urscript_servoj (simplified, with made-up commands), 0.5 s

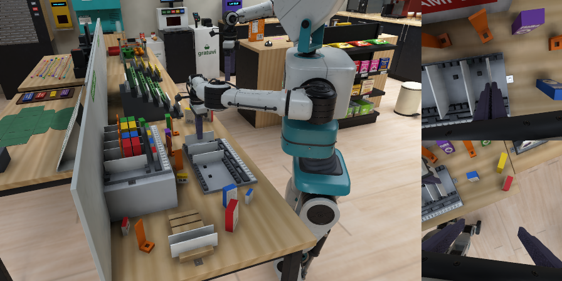R joints -16 134 24 106 -49 81 -152, 400 -334 291, 0 0 -100, 0 -100 0, 128. L joints 89 -5 -99 60 94 -82 96, 499 -70 74, 0 0 -100, 50 -86 0, 3. Torso joints 395. Base. Camera 176 1070 706, 20 -85 -49, -98 -22 -3
right: servoj([-0.2864, 2.3319, 0.4116, 1.8462, -0.8633, 1.4084, -2.6542])
right: rq_move(0)
left: servoj([1.5569, -0.0950, -1.7229, 1.0487, 1.6364, -1.4329, 1.6687])
left: rq_move(250)
set_torso([0.395])
set_base([0.000, 0.000, 0.0000])

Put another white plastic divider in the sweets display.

right: servoj([-0.2867, 2.3309, 0.4114, 1.8460, -0.8633, 1.4084, -2.6546])
left: servoj([1.5437, -0.0898, -1.7296, 1.0492, 1.6255, -1.4197, 1.6646])
left: rq_move(255)
